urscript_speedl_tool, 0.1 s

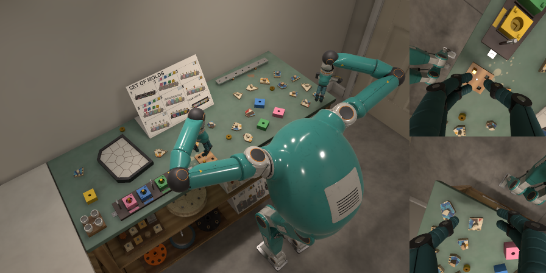R 524 1245 1303, 1 100 0, -42 0 -91, 67, tips 0 -43 145, 12 42 147, -12 42 147. L -108 1237 956, -1 100 -1, -90 0 44, 19, tips 0 19 145, 12 -17 147, -12 -17 146. Base. Camera 1354, -6 76 64, 100 7 0

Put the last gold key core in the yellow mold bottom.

speedl(in_tool([0.000, 0.000, 0.000, 0.00, 0.00, 0.00]), a=5) # right
rq_move(117) # right
set_thumb([0.000, 0.000, 0.000]) # right
set_index([0.000, 0.000, 0.000]) # right
set_middle([0.000, 0.000, 0.000]) # right
speedl(in_tool([-0.025, -0.017, 0.130, -0.06, 0.00, -0.03]), a=5) # left
rq_move(217) # left
set_thumb([0.000, 0.000, 0.000]) # left
set_index([0.000, 0.000, 0.000]) # left
set_middle([0.000, 0.000, 0.000]) # left
set_base([0.000, 0.000, 0.00])
